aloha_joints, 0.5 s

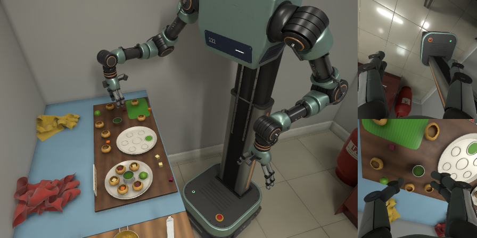R joints 1 40 99 40 -98 -84, 423 -434 153, 0 0 -100, 0 100 0, 55, tips 0 -37 146, 12 35 147, -12 35 147. L joints -43 13 130 10 -86 99, 191 267 83, 0 0 -100, 0 -100 0, 126, tips 0 75 145, 12 -74 147, -12 -74 147. Torso joints 847. Base. Camera 809 559 859, -49 -61 -63, -78 63 -1
[-0.753, 0.235, 2.266, 0.171, -1.500, 1.720, 1.00, 0.000, 0.075, 0.145, 0.012, -0.074, 0.147, -0.012, -0.074, 0.147, 0.020, 0.690, 1.723, 0.698, -1.710, -1.473, 0.43, 0.000, -0.037, 0.146, 0.012, 0.035, 0.147, -0.012, 0.035, 0.147, 0.847, 0.000, 0.000, 0.000]

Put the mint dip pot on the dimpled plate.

[-0.750, 0.223, 2.266, 0.161, -1.507, 1.713, 1.00, 0.000, 0.075, 0.145, 0.012, -0.074, 0.147, -0.012, -0.074, 0.147, 0.021, 0.693, 1.716, 0.702, -1.705, -1.478, 0.44, 0.000, -0.036, 0.146, 0.012, 0.036, 0.147, -0.012, 0.036, 0.147, 0.847, 0.003, -0.006, 0.018]
